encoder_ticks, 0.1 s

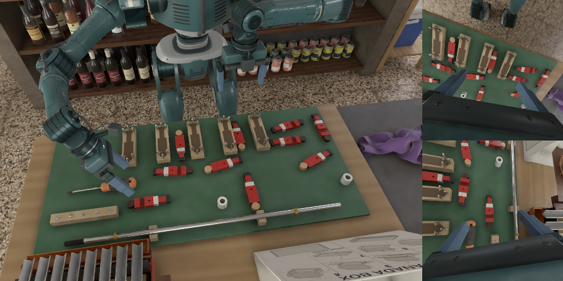R joints 64 50 -51 71 -87 80 -88, 587 -312 962, 24 47 -85, 94 11 33, 110. L joints 100 24 -84 101 -78 98 -101, 413 51 1061, 0 0 -100, 0 100 0, 110. Torso joints 391. Base. Camera 1049 -198 1655, -60 15 -79, 24 97 0
2777,2622,1468,2858,1054,2961,1050,110,3191,2322,1096,3202,1155,3167,895,110,391,0,0,2048

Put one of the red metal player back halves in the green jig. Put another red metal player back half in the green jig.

2877,2542,1357,2803,1018,3004,1143,110,3191,2322,1096,3202,1156,3167,895,110,391,0,0,2048
